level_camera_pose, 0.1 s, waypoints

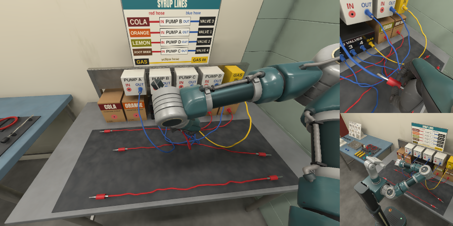R 37 361 318, -23 95 22, 87 10 48, 3, tips 18 34 106, 18 59 109, 7 45 63, -10 43 56, -22 42 51. Base. Head -6 41. Camera 569, 0 66 75, 100 0 0
R509590329477595522587510548003t500500500i500500500m500500500r500500500l500500500 B500500500 E500500

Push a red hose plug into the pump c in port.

R514588336479595523594513533000t503523485i505476483l501499501 E500504
